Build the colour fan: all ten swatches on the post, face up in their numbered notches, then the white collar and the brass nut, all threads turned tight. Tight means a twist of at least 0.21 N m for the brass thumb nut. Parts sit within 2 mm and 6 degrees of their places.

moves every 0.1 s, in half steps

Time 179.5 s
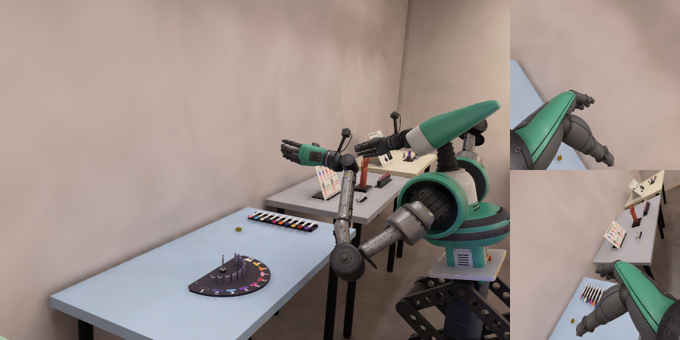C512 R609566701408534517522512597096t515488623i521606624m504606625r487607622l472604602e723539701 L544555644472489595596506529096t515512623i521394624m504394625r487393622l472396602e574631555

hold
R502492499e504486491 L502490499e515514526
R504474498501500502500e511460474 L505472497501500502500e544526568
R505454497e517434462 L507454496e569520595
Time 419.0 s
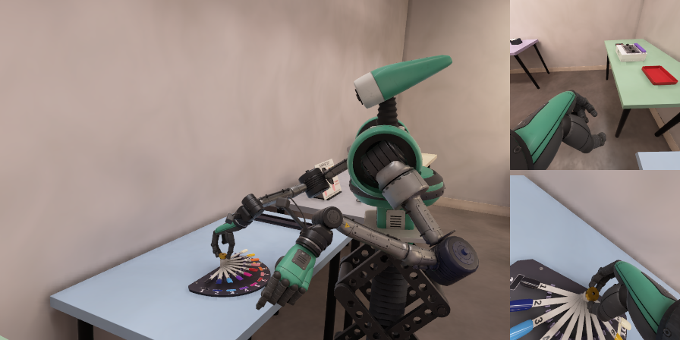C512 R478651611499600499417499555022t510527624i524564625m506564625r490542556l478542551e560595658 L510615466448585513521498598021t515478624i515428625m507456574r491460566l479461560e621602495

R497500499501430497500t503499500i500502500m500502500
R501500502501392497500t502499500i500503500m500502500
R503502501501378497500t501499500i500503500m500503500e516472584
R501500502500384500500t501497500i500504500m500505500r500499502l500499501
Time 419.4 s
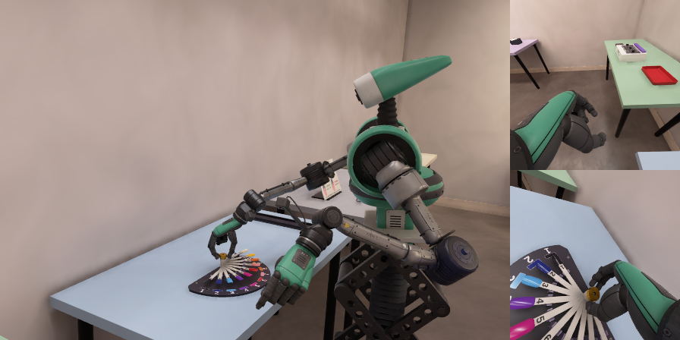C512 R478652611500600500401500485028t513525624i524567625m506567625r491541556l478542551e562592672 L510615466448585513521499598021t515478624i515428625m507456574r491460566l479461560e621602495

R499500503500398500500i500504500r499499506l501497503
R499500503499410498500t502501500i500502500m501500500r499499510l501498506
R498498501497416499500t501506500i500497500m501496500l501499507e483470502
R496496502497418499500r500500504
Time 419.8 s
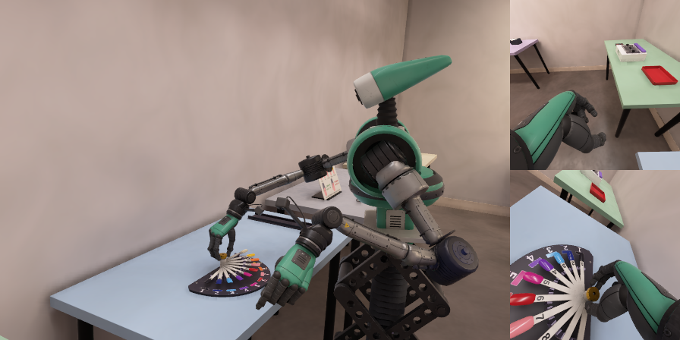C512 R478652611500600500429500430027t515526624i524568625m507567625r490540566l479539558e561585677 L510615466448585513521499598021t515478624i515428625m507456574r491460566l479461560e621602495

R496498502500420500500t500505500m500496500
R499498498499422498500t500499500i500497500m500496500
R499500498499424498500i500497501m500496501
R499498498500424500500m500500501
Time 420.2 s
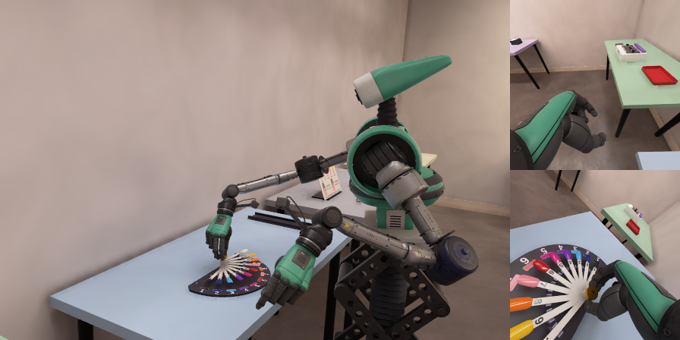C512 R477651611501600500476500403024t515526624i524566626m507563626r490540566l479540559e556584667 L510615466448585513521499598021t515478624i515428625m507456574r491460566l479461560e621602495

R502498499500432500500t500504499i500500499m500499499
R503498501500456500500t501510498i500498499m500497498r500500498l500500499
R501498502500488500500t501511498i499496499m500496498r500500497l500500497
R501500502500526500500i499497499r500500497
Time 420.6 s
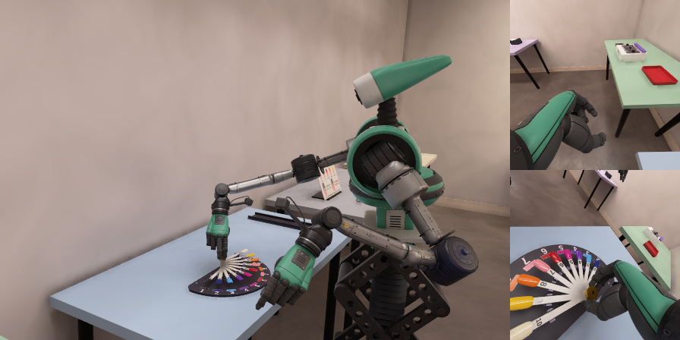C512 R478651611501600500498500400021t516528624i524565625m507563625r490540564l479540557e551581655 L510615466448585513521498598021t515478624i515428625m507456574r491460566l479461560e621602495

R501500502500552500500r500500497l501500498e527520583
R501500502500566500500t500509498r500500497l501501498
R500500500500572500500t502509498m499495498r500500497l501501498
R502502499498576501500t504510498i500495499m499494498r500500497l500500498
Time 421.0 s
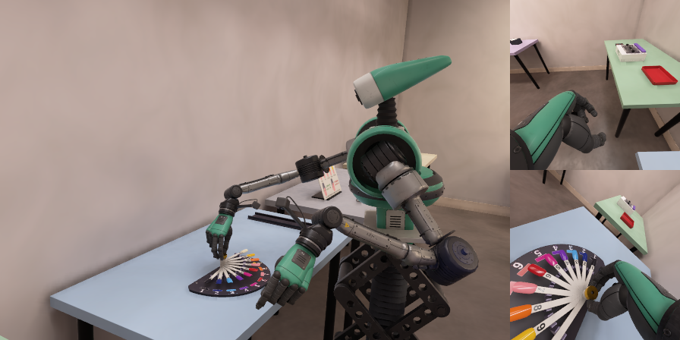C512 R477651611501600500453501411020t512529624i523566625m506562625r490540560l479540555e557584670 L510615466448585513521498598021t515478624i515428625m507456574r491460566l479461560e621602495

R504500498498580501500t505511497r500501497l500500498e529508548
R505500497500582500500t506512497i499494499l500500498
R505500497500582500500t508512497m500495498r500501498l500501498
R503500496500582500500t510511497i498494498r500501498
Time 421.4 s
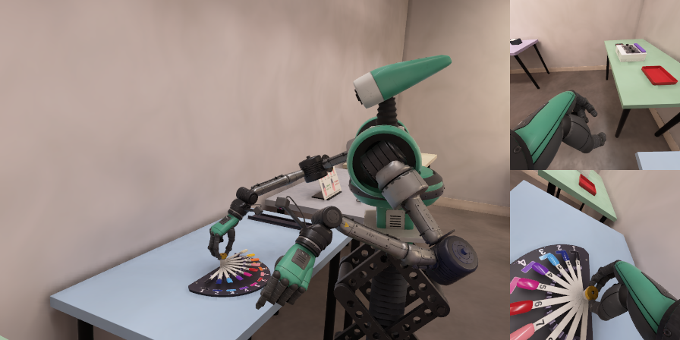C512 R478651611501600499413500450019t509530623i524565625m506563625r490541558l479541552e561585677 L510615466448585513521499598021t515478624i515428625m507456574r491460566l479461560e621602495

R501500497500588500500t511511497l500501499
R502500495501606502500
R503498492501620502500t512510498i499493498r499501499
R499498494501628502500e480528404
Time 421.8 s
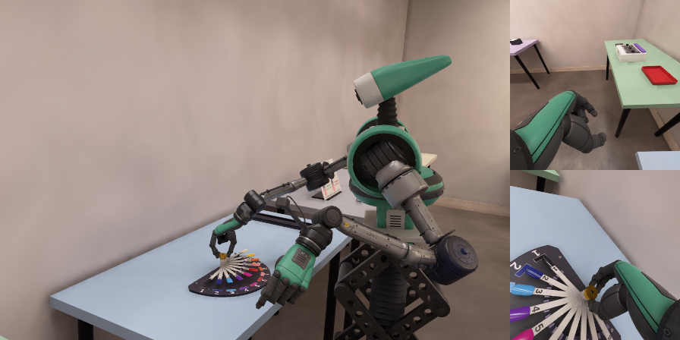C512 R478652612500600498403501523017t510531623i523565625m506560624r490542556l478542551e562592671 L510615467448585513521499598021t515478624i515428625m507456574r491460566l479461560e621602495

R498498492501608502500t507507499i499496499m500499500r500501500
R498496492503560501500t501502500i499500500m500501501r501500500
R497498495502500499500t500500499i500502500m500501500r501499500
R497500495502440499500i500503500m500501499r500499500
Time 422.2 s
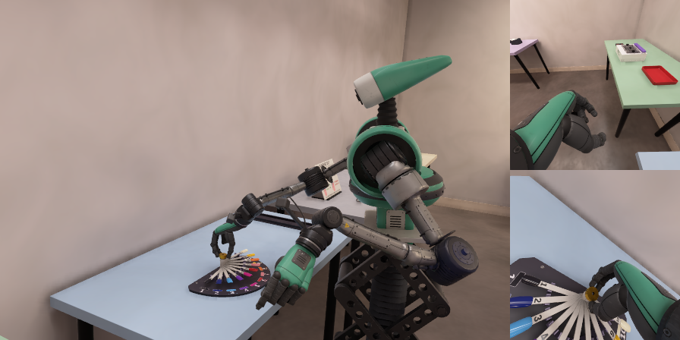C512 R478652611500600499413501549022t508527623i523566625m506563625r491542556l478542551e560594660 L510615466448585513521498598021t515478624i515428625m507456574r491460566l479461560e621602495

R498500496502398499500t502499500i500503500m500502499e516484579
R502500499500378500500t502499500i500503500m500502500
R500498500500382500500t503496500i500504500m500506500r500499502l500499502
R501498502498396501500t504496501i501502501m500507501r500499506l501497503e498464544
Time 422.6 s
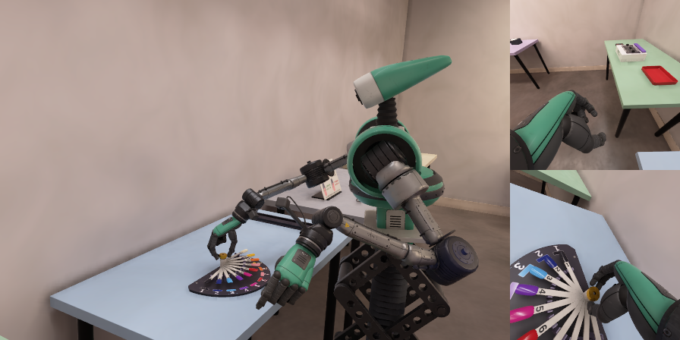C512 R478651611500600500404500470030t511525623i523570625m506568625r491541558l478541552e562590675 L510615466448585513521499598021t515478624i515428625m507456574r491460566l479461560e621602495

R498498501498408501500t504497501m500506501l500498505
R499498503498416501500t503504501i500497501m500497501r499500507l500499506
R497498504500420500500t502506500i500495500m500495500l500500505
R496498502500420500500t501506500i500494500m500494500r500500503
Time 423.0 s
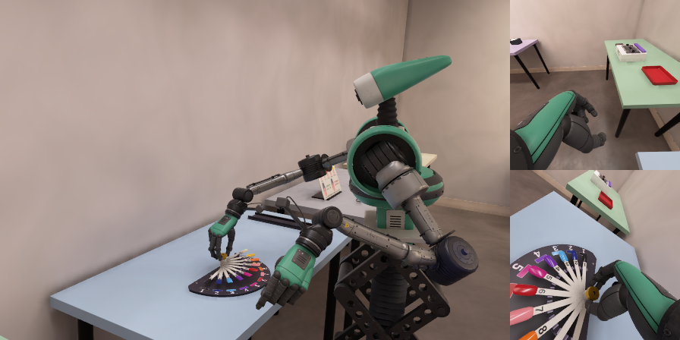C512 R478651611500600500437500422026t515527624i524567626m506567626r490540566l478539559e560584677 L510615466448585513521499598021t515478624i515428625m507456574r491460566l479461560e621602495

R498498501499420498500t501500500i500494500m500494500
R500500500499422498500i500496500m500495500
R497500499500424500500i500499500m500494500
R500500500500428500500t500505499i499495499m500498499
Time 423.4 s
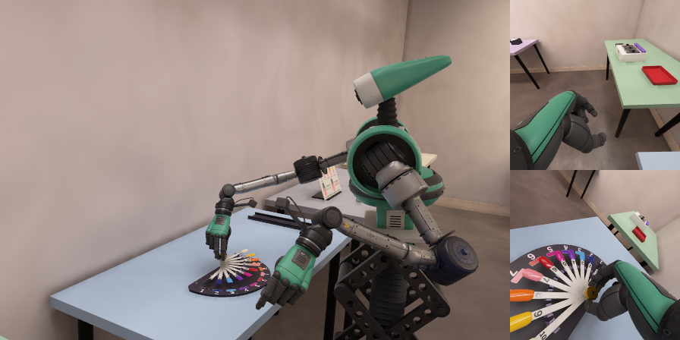C512 R477651611501600500486500401023t516526625i524565626m506561626r490540566l479539560e554584664 L510615466448585513521499598021t515478624i515428625m507456574r491460566l479461560e621602495

R503498501500450500500t500511498i499493498m500498498r500500498l500500498
R503498501500480500500t500513497i499492497m500498498r500500497l501500497
R501500502501520502500t500511497r500500497
R502500504501552502500t500512497m500496499r500500497l501501497e524520587
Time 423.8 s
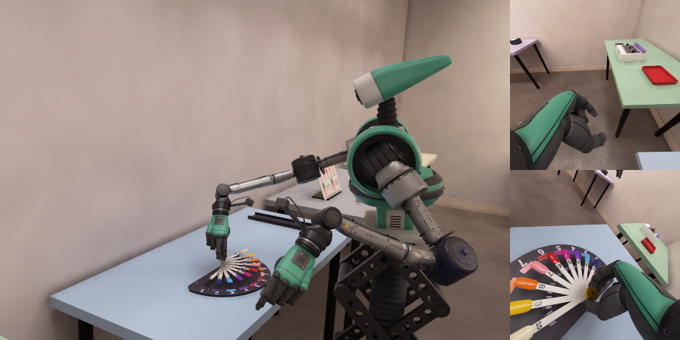C512 R478651611500600500491500400021t515528624i524564625m506562625r490540563l479539557e552582657 L510615466448585513521498598021t515478624i515428625m507456574r491460566l479461560e621602495

R502500504500568500500t500511498m500497499r500500497
R501500502500572500500t503512497i499492498m500496498r500500497l500500498
R503500501500576500500t505513497m500494497r500500497l500500498
R502500499498580501500t507513496i498491498l500500498e526504552
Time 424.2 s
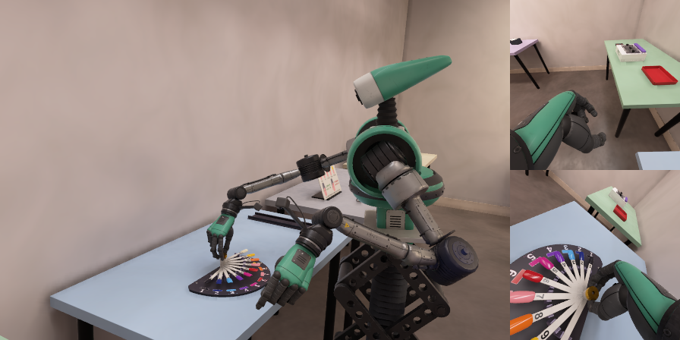C512 R478651611501600500443501418019t510529624i525563625m506564625r490540559l479540554e558584673 L510615466448585513521498598021t515478624i515428625m507456574r491460566l479461560e621602495

R502500499498582501500t509513497r500501497l500501498
R500500500500582500500t509512497i498494498l500501498
R499500503500584500500t510514496i498494498m500491497
R499500503500590500500r499501499l500501499
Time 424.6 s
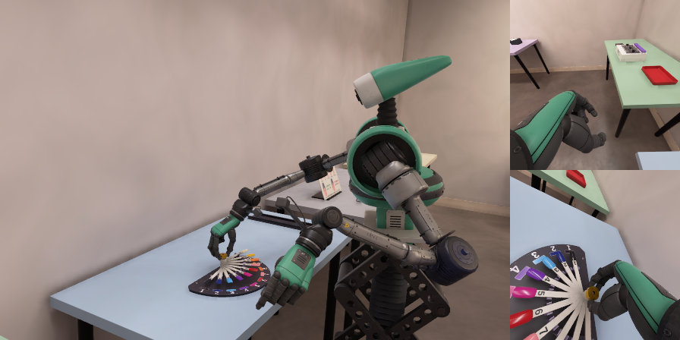C512 R478651611501600500408500462019t511529624i525564626m507563625r491541557l478541552e561585678 L510615466448585513521499598021t515478624i515428625m507456574r491460566l479461560e621602495

R500500500500604500500t511514496i498492497
R499500498500620500500r499501499
R498498501501628502500
R499498498501614502500t506510498i498495499m499495498e480518404
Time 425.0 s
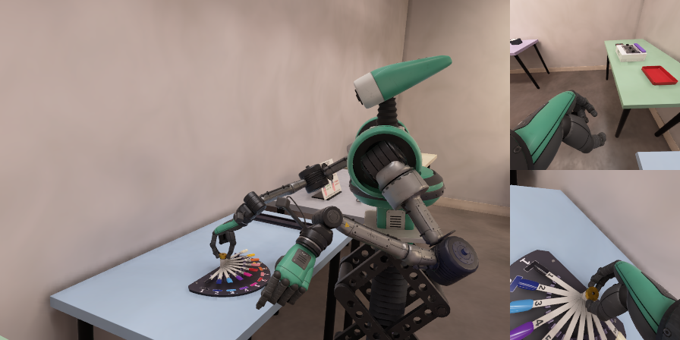C512 R478652611500600498408500540020t515528624i525562625m507563625r490542556l478542551e561593666 L510615466448585513521499598021t515478624i515428625m507456574r491460566l479461560e621602495

R499498498503568501500t500503500i500499500m500501500
R501498502502522499500t499500500i500501500m500501500
Rt498499500i501503500m500501500
R502500504t499499499i500503500m500502500
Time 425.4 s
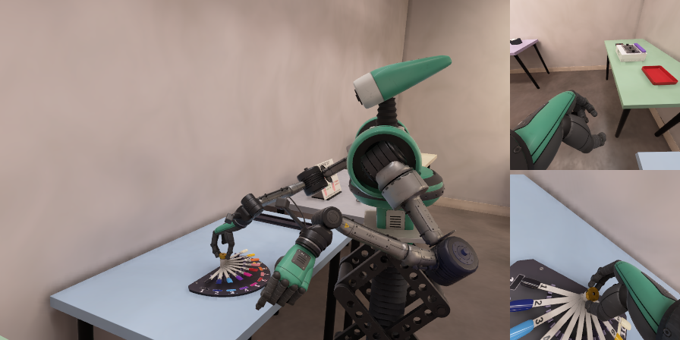C512 R478651611500600499417500556025t514526625i525564625m507566626r490542556l478542551e559593659 L510615466448585513521499598021t515478624i515428625m507456574r491460566l479461560e621602495

Rt499498499i500503500m500502500
Rt499495499i500506500m500506499r500500502l500499501
Rt500496500i499505500r500499504l500499503
Rt501498501m500503500
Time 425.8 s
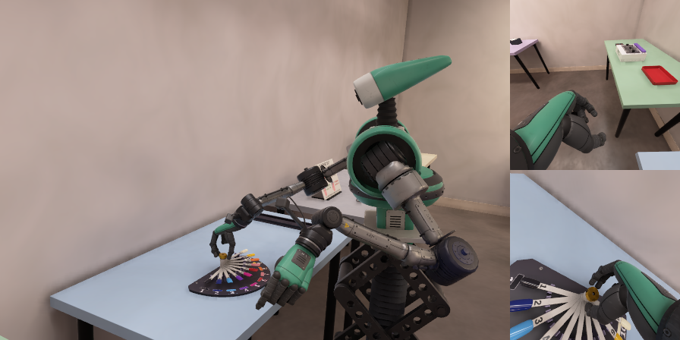C512 R478652611500600499417500556035t513521624i524570625m507571625r490541559l478541553e559593659 L510615466448585513521498598021t515478624i515428625m507456574r491460566l479461560e621602495

R500500500500466500500i499502500r500499506l501499506
R499500498502420499500t501501500
R501500502502388499500t501501500r500500504l500500503e516478588
R503498501499378498500l500500502
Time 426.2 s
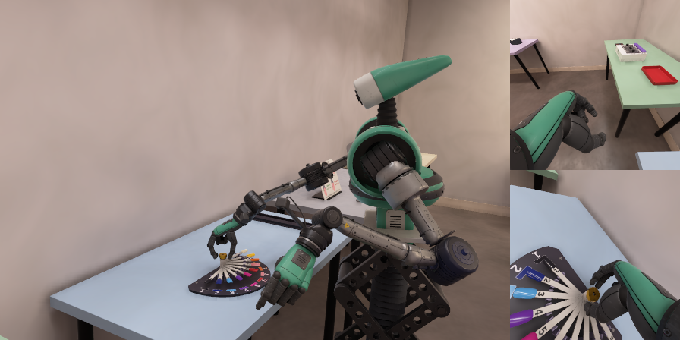C512 R478652611501600501400501503035t515522624i524571625m507572626r490540564l478540558e561592669 L510615466448585513521498598021t515478624i515428625m507456574r491460566l479461560e621602495

R501498502497386499500r500500502
R500498500498400501500
R500498500498410501500t500502500i500499500m499498500l501499501
R500498500498416501500t500505500i500496500m499494500
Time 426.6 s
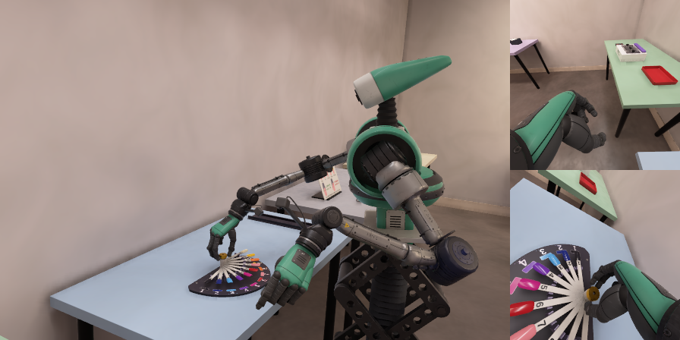C512 R478651611501600501421501438033t515523624i524571625m506570626r490540566l479539560e561586677 L510615466448585513521498598021t515478624i515428625m507456574r491460566l479461560e621602495

R498498501497418499500
R498498501497418499500t500504500i500496500m500494500
R497498499499418498500t500504500i500496500m500494500
R497498499500420500500t500499500i500496500m500494500
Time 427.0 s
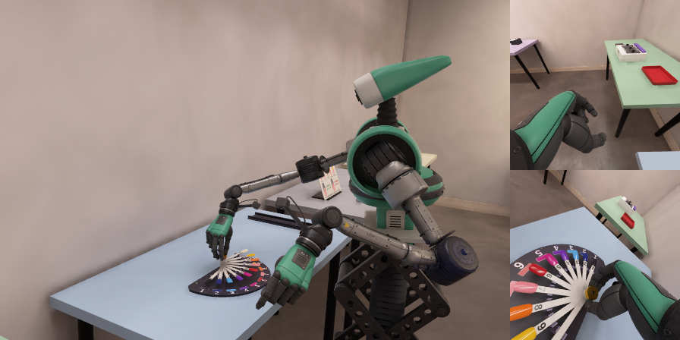C512 R478651611501600501467501406023t515527625i524566625m506563626r490540566l479539560e557585670 L510615466448585513521499598021t515478624i515428625m507456574r491460566l479461560e621602495

R499498498500422500500t500501500i500499500m500498499
R502498499500440500500t500508498i499498499m500498498r500500499l500501498
R503498501500466500500t500512497i499497499m500498498r500500497l501500497
R501500502501504502500t500513497i499497499l501500497
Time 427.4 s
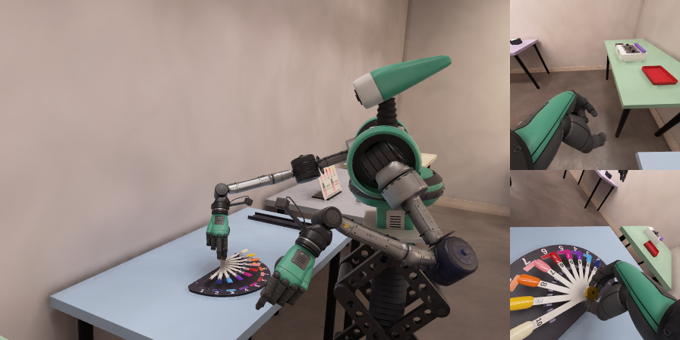C512 R478651611501600500501500400021t516528624i523565625m506563625r490540564l479539558e551581655 L510615466448585513521499598021t515478624i515428625m507456574r491460566l479461560e621602495

R501500502501542502500t500513497i500496499m500496499r500500497l501500497e520514570
R501500502501564502500t500514496i500495499m500495498r500500497
R503500501500572500500t501511497i499496499m500496498l500500498
R502500499498576501500t503508498i499497499r500500497l500500498
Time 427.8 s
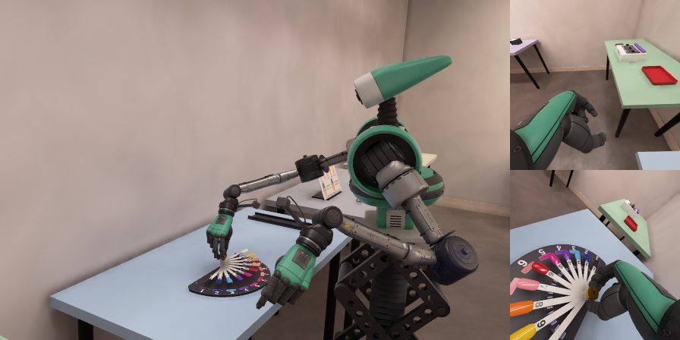C512 R478651611501600501458501409020t511529624i524565625m506564625r490540561l479539555e556584669 L510615466448585513521499598021t515478624i515428625m507456574r491460566l479461560e621602495

R500500500498578501500t506509498m500494498l500500498
R502500499498578501500t507511497i499495499m500494498r500501497l500501498e519502537
R504500498500580500500t508513497i499494499l500501498
R504500495500582500500r500501498
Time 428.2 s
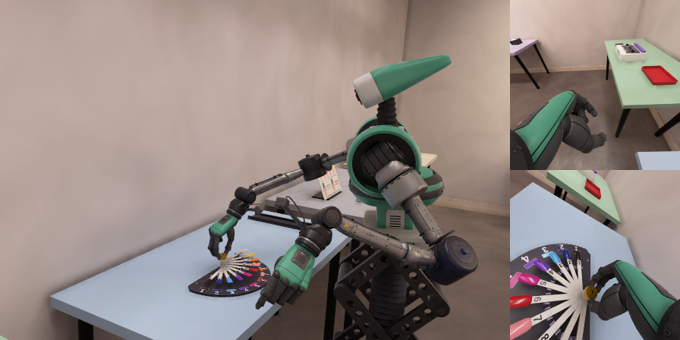C512 R477651612501600500417501445017t510531623i524566625m506561624r490541558l478540552e561584678 L510615467448585513521499598021t515478624i515428625m507456574r491460566l479461560e621602495

R505500493500582500500t510511497i499493498r500501498l500501499
R504500491500596500500l500501499
R502500495501614502500t512511497r500501499l500501499
R500498496501626502500e482530417
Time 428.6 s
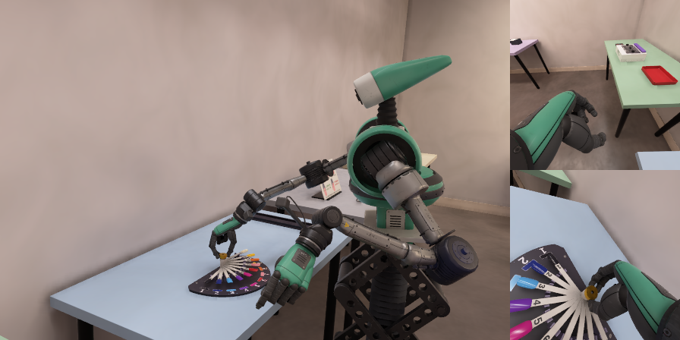C512 R478652612500600499401501512019t511530624i524565625m506562625r490542556l478541551e562590673 L510615467448585513521499598021t515478624i515428625m507456574r491460566l479461560e621602495

R499498494501624502500t511510498i499495499m500497499r500501500
R497498495503586501500t503505499i499498499m500498499
R499498494503534501500t499501500i500501500m500501500r500499500
R499500498493486504500t498500499i500502500r500499500
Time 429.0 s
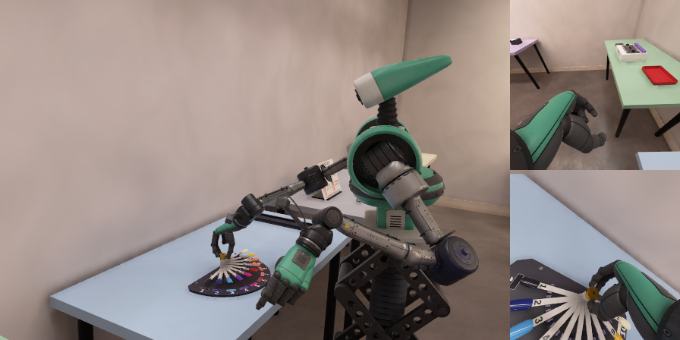C512 R478651611499600499417500555022t509528624i524565625m506564625r490542556l478542551e559593659 L510615466448585513521498598021t515478624i515428625m507456574r491460566l479461560e621602495

R499500503478454509500t499500499i500503500m500501499
R501502506463434512500t500499499i500503500m500501499e541502602
R503502510456422511500t501497500i500505500m500504500l500500501
R501502511458426506500t504495501m500507501r500498503l500499501
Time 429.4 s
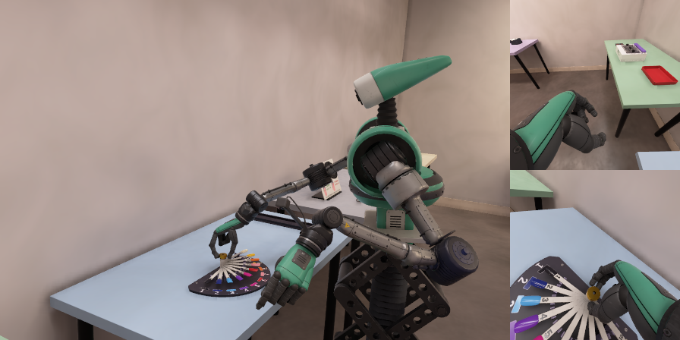C512 R478652611498596473401501511029t510525623i524570625m506568625r490541557l478541551e566593676 L510615466448585513521498598021t515478624i515428625m507456574r491460566l479461560e621602495

R497500508462438501500t505496501m500508500r500499506l501498505
R494498505471456501500m500504500l501499504
R494498505485476501500m500501500r500500503
Ri500501500r500500502l500500502
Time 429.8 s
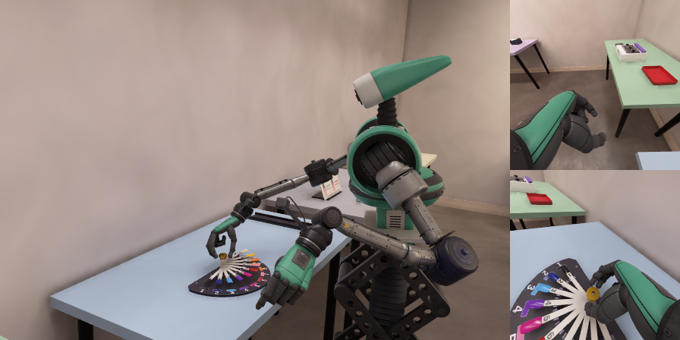C512 R478651611507591459401500484035t514522624i524571625m506573625r490540562l479540556e568590682 L510615466448585513521498598021t515478624i515428625m507456574r491460566l479461560e621602495

R499500503497498499500t501500500m500499500r500500502
Rr500500502l500500502
Rr500500502l500500502
Rr500500502
hold
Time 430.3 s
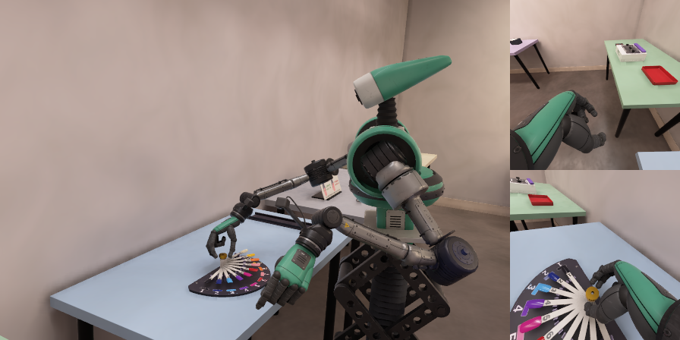C512 R478651612507590458401500484035t515522624i524572625m506572625r490540566l478540559e568590682 L510615466448585513521499598021t515478624i515428625m507456574r491460566l479461560e621602495

Rl501499501
R502500499t500504500i500496500m500496500
hold
Rt500504500m500496500
Rt500503500i500496500m500496500
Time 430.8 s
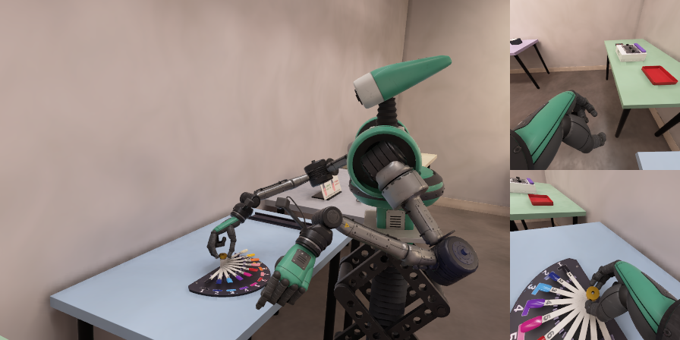C512 R478652611507590458401500484027t515526624i524568625m506568625r490540566l479539559e568590682 L510615466448585513521499598021t515478624i515428625m507456574r491460566l479461560e621602495

Rt500503500m500496500
Rt500503500i500496500m500496500
R500500500500502500500t500498500i500496500m501500500
Rt500501500i500501500
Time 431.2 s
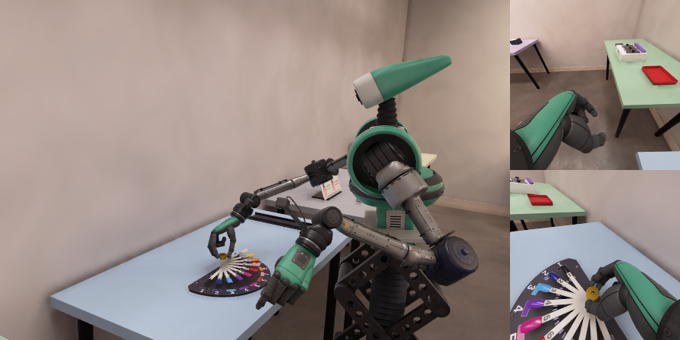C512 R478652611507590458401500485024t515526624i524565625m506566625r490540566l479539559e568590682 L510615466448585513521499598021t515478624i515428625m507456574r491460566l479461560e621602495

R502500499502506499500t501513497i499496499m500495498r500500499l500500499
R503500501502512499500t502523493i498491497m499489496r500500497l500500497
R503500501500522500500t502520494e507504505
R503500501500530500500t503521493i498489497m499488496r500500497l501500497
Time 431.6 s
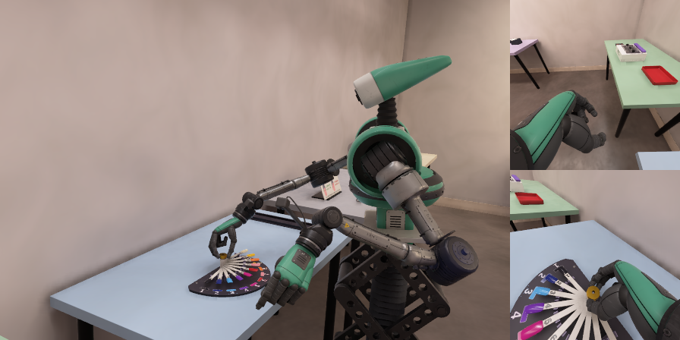C512 R478652611503591458400501496021t513529624i524564625m506565625r491540563l479539557e569591683 L510615466448585513521498598021t515478624i515428625m507456574r491460566l479461560e621602495

R503498501500536500500t504524492i498488496m499487495r500500497
R503500501501540502500t506527490i498486495m499485493l501501498
R503500501501540502500t507530488i498485494m500483492r500500497l500500498
R501498502500536500500l500500498
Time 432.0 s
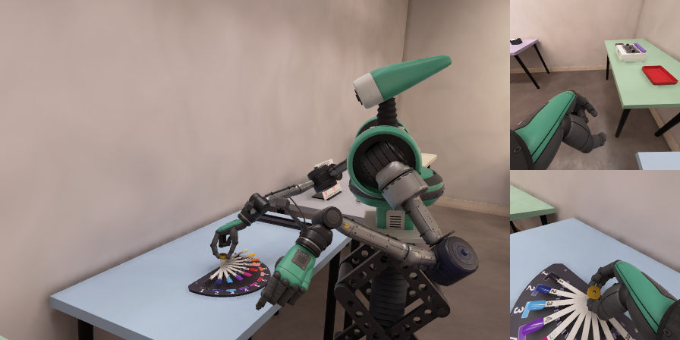C512 R478652611491591459402500522019t513531623i524563624m507566626r491540560l479539554e572596681 L510615466448585513521498598021t515478624i515428625m507456574r491460566l479461560e621602495

R502496504500530500500i497486495r499500497l500500498
R502496504501522502500m498482491r499501498l500501498
R500496504501516502500
Rt509528488m498481490r500501499l500501499
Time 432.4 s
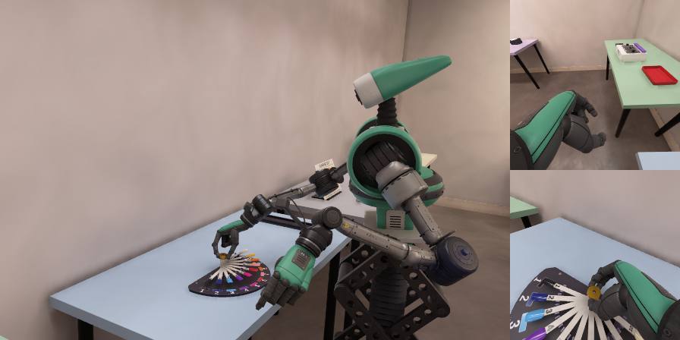C512 R479652611485591460406500535018t511531623i524564625m505565625r490540558l479540552e573599678 L510615466448585513521498598021t515478624i515428625m507456574r491460566l479461560e621602495

hold
hold
R498496505500506500500t510527489i497485494m501483492r500501499l500501499
R498496505501512502500
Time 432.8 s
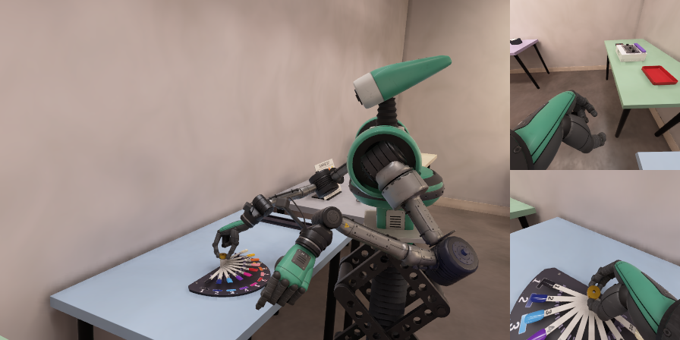C512 R479652611485591460407501538018t513531623i524564625m505564625r490541557l478541551e573600678 L510615466448585513521498598021t515478624i515428625m507456574r491460566l479461560e621602495

R499496503501516502500
R499494503501514502500r499502499
R499494503500510500500
hold
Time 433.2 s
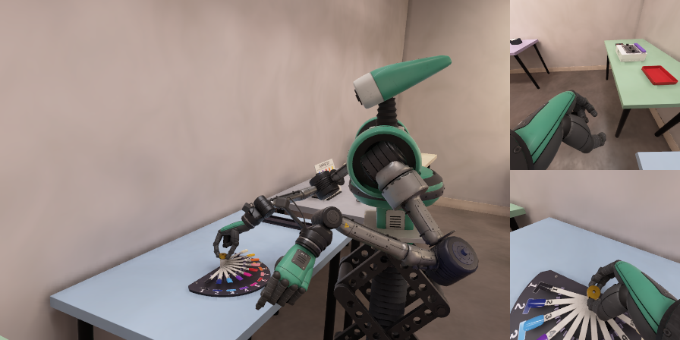C512 R479652611482591462410501545018t513531623i524564625m505565625r490543556l478542551e573601676 L510615466448585513521498598021t515478624i515428625m507456574r491460566l479461560e621602495

hold
Rt507521492i498488496m500487494
Rt502507498i499496499m500495498
Rt500499500i500501500m500501500
Rt500499500i500502500
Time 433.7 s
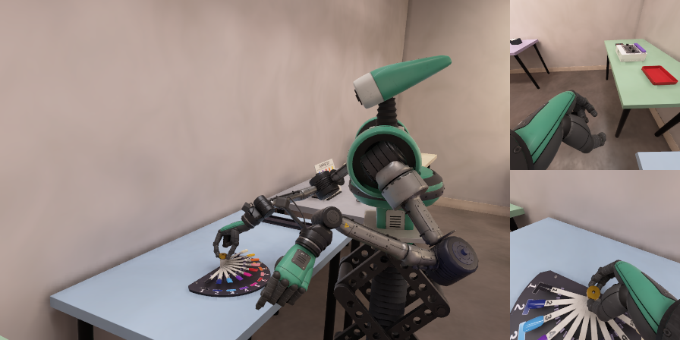C512 R478652611481591462411501545021t512529623i524565625m505566625r490543556l478542551e573601676 L510615466448585513521498598021t515478624i515428625m507456574r491460566l479461560e621602495

Rt500499500i500502500m500502500
Rt501499500i500502500m500502500
R500500500t501495500i500505500m500505500r500499501l500499501
Rt502488500i500511500m500510500r500499502
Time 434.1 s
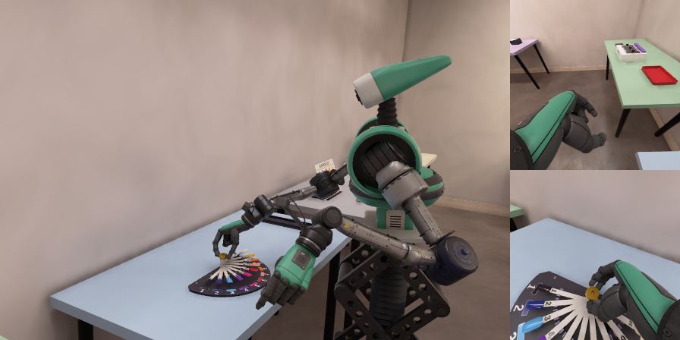C512 R478651612481591462411500545027t513526624i524568625m505569625r490543556l478541551e573601676 L510615466448585513521499598021t515478624i515428625m507456574r491460566l479461560e621602495

Rt502484501i499516501m501515500r500498506l500499504
Ri499511501m501511500r500499504
Rt501494500l501499506
Rr501498503
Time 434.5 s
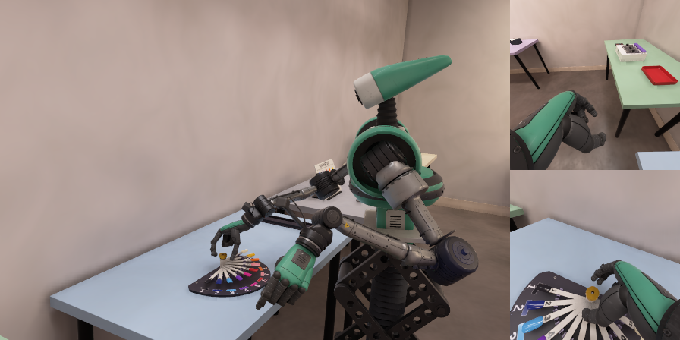C512 R478652612481591462411500545057t515511624i524583626m506583626r490541561l478540555e573601676 L510615466448585513521499598021t515478624i515428625m507456574r491460566l479461560e621602495

Rr501498503l501499504
Ri500500499r500499503
hold
R500498500r500501501
R500494500r500501501
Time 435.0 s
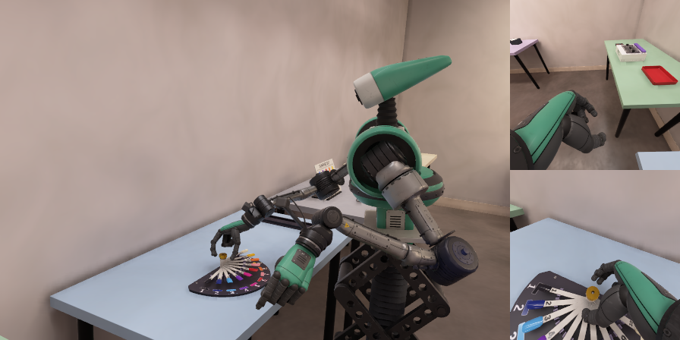C512 R478652612481591462411500545057t515511624i524582625m506583625r490539564l479539559e573601676 L510615466448585513521499598021t515478624i515428625m507456574r491460566l479461560e621602495

R500478500r500501501e495488507
R503458501e493484513
R515444503r500500501e500484522
R531442509e509488531
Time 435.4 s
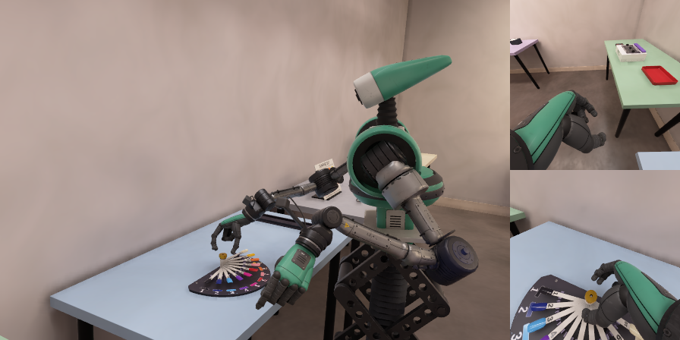C512 R479644612481591462411500545057t515511624i524583625m506583625r490540566l479539559e573599679 L510615466448585513521499598021t515478624i515428625m507456574r491460566l479461560e621602495

R556444514
R574454516
R569466516
R551474512
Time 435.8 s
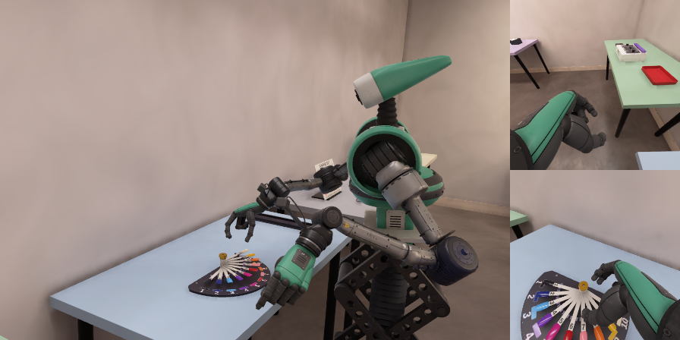C512 R492635615480590462411500545057t515511624i524583625m506583625r490540566l479539559e579598687 L510615466448585513521498598021t515478624i515428625m507456574r491460566l479461560e621602495

R528486506
R510496502
hold
hold
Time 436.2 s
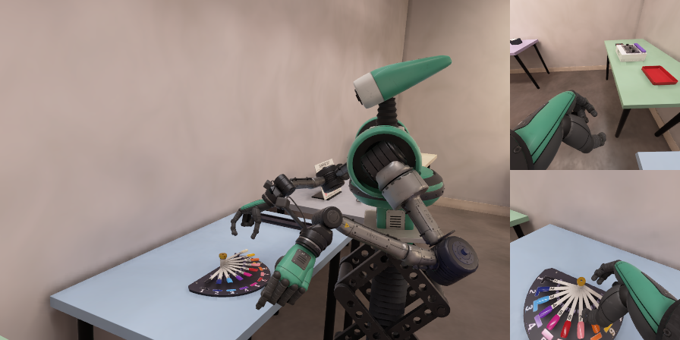C512 R496633615481591462411500545057t515511624i524583625m506583625r490540566l479539559e581598689 L510615466448585513521498598021t515478624i515428625m507456574r491460566l479461560e621602495

hold
hold
hold
hold
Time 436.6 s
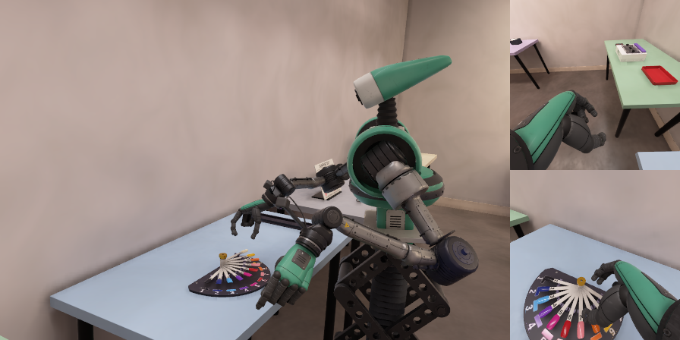C512 R496633615481591462411500545057t515511624i524583625m506583625r490540566l479539559e581598689 L510615466448585513521499598021t515478624i515428625m507456574r491460566l479461560e621602495

hold
hold
hold
hold
